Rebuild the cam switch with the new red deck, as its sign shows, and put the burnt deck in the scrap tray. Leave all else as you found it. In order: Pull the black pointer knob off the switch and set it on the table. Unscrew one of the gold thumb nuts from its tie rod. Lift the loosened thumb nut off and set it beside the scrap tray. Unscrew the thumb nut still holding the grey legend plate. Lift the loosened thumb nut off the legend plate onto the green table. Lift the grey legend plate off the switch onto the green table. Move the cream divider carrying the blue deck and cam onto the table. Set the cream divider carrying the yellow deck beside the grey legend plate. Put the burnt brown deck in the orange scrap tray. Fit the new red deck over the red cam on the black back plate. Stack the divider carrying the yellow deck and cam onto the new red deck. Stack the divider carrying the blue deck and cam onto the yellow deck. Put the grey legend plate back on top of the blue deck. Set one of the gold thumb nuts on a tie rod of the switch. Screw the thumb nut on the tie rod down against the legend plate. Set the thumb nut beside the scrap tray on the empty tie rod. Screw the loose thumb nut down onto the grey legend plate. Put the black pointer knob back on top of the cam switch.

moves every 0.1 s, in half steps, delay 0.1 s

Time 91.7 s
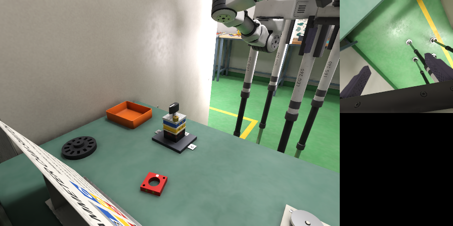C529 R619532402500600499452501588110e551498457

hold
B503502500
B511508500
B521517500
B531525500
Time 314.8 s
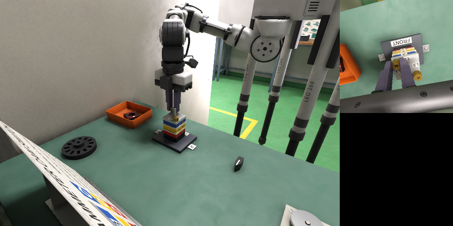C529 R503574395499600499572500431016e515506485

R502500500502622500500e498506500
R502500500502622500500
R502500500500622500500e498504500
R502500500500622500500e499504504
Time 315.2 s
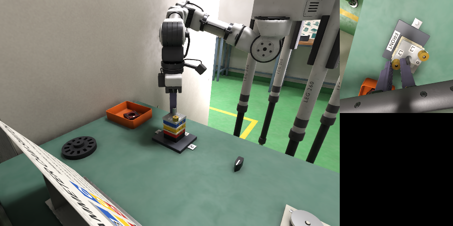C529 R503574395500600500480500402017e515505485

R502500500500622498500
R502500500500614498500
R502500500500572500500
R502500500502528500500
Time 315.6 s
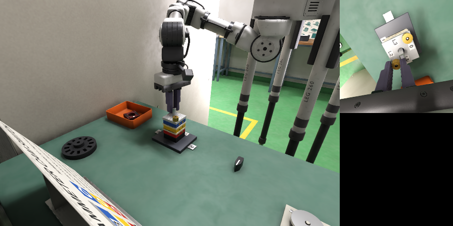C529 R503574395500600499418499443016e516501484

hold
hold
R502500500500498498511
hold
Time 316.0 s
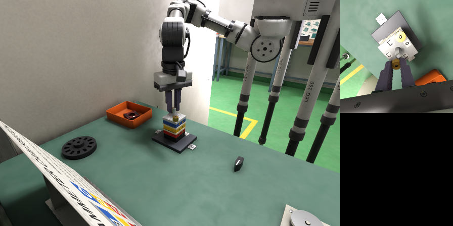C529 R503574395500600500411500454017e517500484

hold
hold
R500496500500494500500e497512503
R500476500500470500500e491534510
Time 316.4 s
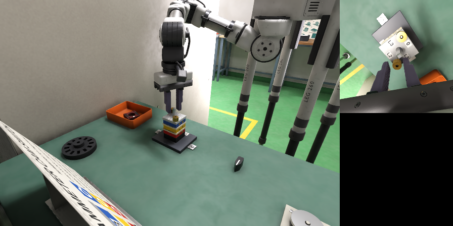C529 R503573395500600500412500452028e516501484

R498458500500440500500e489538510
R498462500500410500500
R500478500500388500500
R500492500500378500500
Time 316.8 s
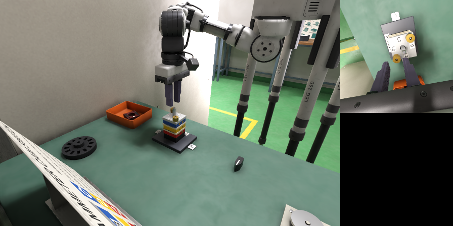C529 R503566395500600500455500411028e514508485

R500498500500378500500e494522501
R500500500500378500500
R500500500500378500500
R500500500500378500500
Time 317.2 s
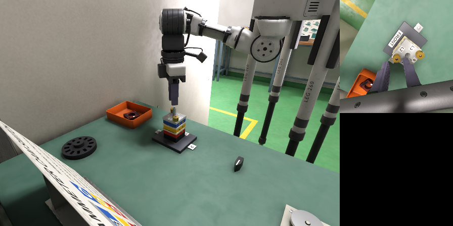C529 R503566395500600500532500405028e513511485

R500500500500378498500
R500500500500378498500
R500500500498378500500
R500500500498378500500
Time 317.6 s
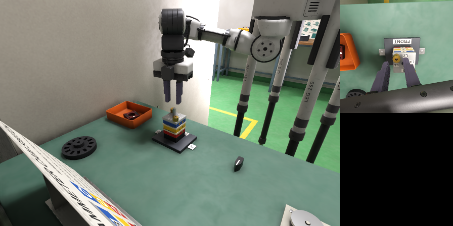C529 R503566395500600500597500476028e512519485

R500502500500378500500
R500502498500376500500
R500500498500376500500e498508500
R500500500500378500500e501492502
